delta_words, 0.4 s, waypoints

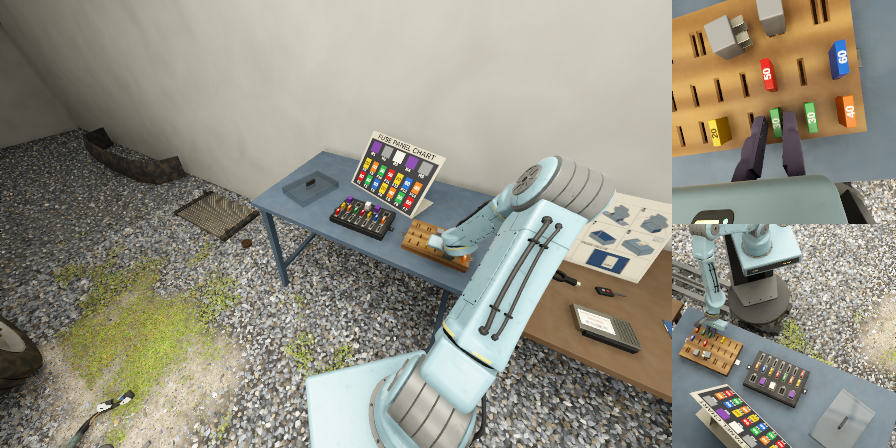R 426 657 555, 28 82 49, 86 0 -50, 19. Base. Head -11 43. Camera 713, 0 68 73, 100 0 0

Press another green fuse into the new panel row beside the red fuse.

R left 2 down 2 away 1 B500500500 E501500
